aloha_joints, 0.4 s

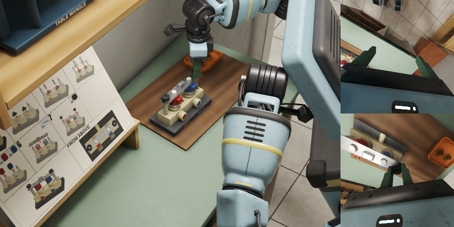R joints 139 47 -96 91 -77 97 28, 549 -283 135, 0 0 -100, 28 -96 0, 23. L joints 150 37 -68 115 131 -112 91, 331 156 301, 0 0 -100, 0 100 0, 110. Torso joints 345. Base. Camera 320 846 1110, 19 -68 -71, -97 -26 -1
[2.626, 0.654, -1.182, 2.015, 2.290, -1.961, 1.593, 1.00, 2.427, 0.822, -1.672, 1.596, -1.352, 1.692, 0.490, 0.20, 0.345, 0.000, 0.000, 0.000]

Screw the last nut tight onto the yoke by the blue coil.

[2.626, 0.654, -1.182, 2.015, 2.290, -1.961, 1.593, 1.00, 2.427, 0.823, -1.672, 1.595, -1.353, 1.693, 0.488, 0.34, 0.345, 0.000, 0.000, 0.000]
